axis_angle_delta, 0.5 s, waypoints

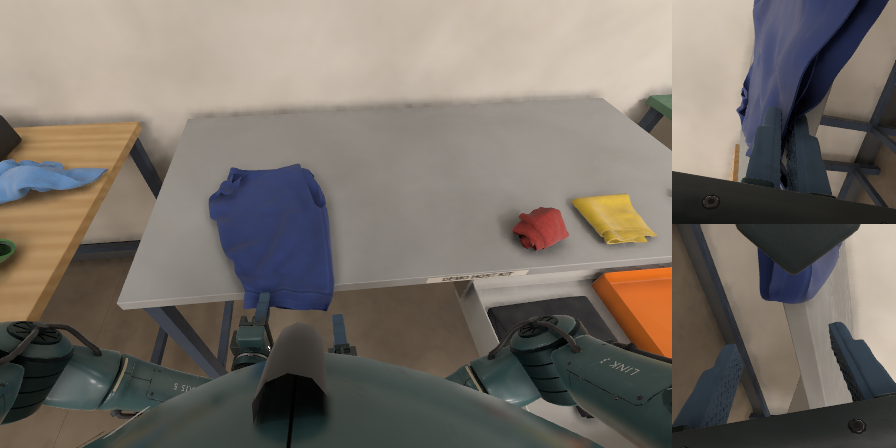R 360 -38 185, 95 0 -30, 30 -1 95, 66. L 448 109 183, 98 -9 -15, -15 -1 -99, 6. Base. Head -6 49. Camera 107 -8 801, 66 -6 -75, -10 -100 0

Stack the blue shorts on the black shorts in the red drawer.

right position: 5.0 2.2 -2.0; rotation: -0.03 -1.00 0.03 9.2
left position: 0.0 0.0 0.0; rotation: 0.29 0.51 0.81 0.1
